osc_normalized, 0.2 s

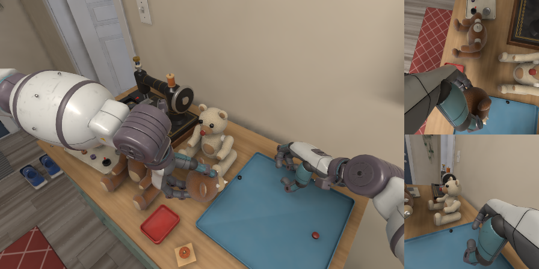R 832 19 109, -15 41 -90, 68 70 21, 16, tips 24 32 134, 26 82 135, 8 55 93. L 639 167 160, 57 -47 -67, 40 -55 73, 77, tips 21 -8 153, 30 -106 155, 6 -106 154. Base. Camera 385 -106 678, 53 50 -69, 65 -76 -6

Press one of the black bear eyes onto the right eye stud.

[0.149, -0.066, -0.103, -0.175, -0.079, 0.085, 0.76, 0.000, 0.000, 0.000, 0.000, 0.000, 0.000, 0.000, 0.000, 0.000, -0.040, -0.004, -0.007, -0.031, -0.014, 0.002, -0.05, 0.000, 0.000, 0.000, 0.000, 0.000, 0.000, 0.000, 0.000, 0.000, 0.000, 0.000, 0.000]
